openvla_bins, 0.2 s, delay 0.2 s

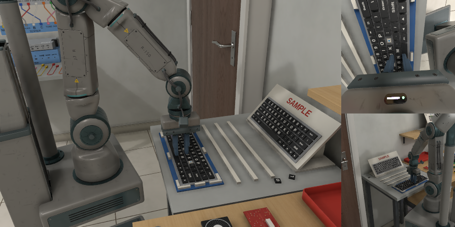R 33 116 883, 5 90 44, -98 12 -14, 22. Base. Camera 518, -5 -90 -44

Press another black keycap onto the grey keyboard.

128 125 127 128 128 128 50 128 128 128
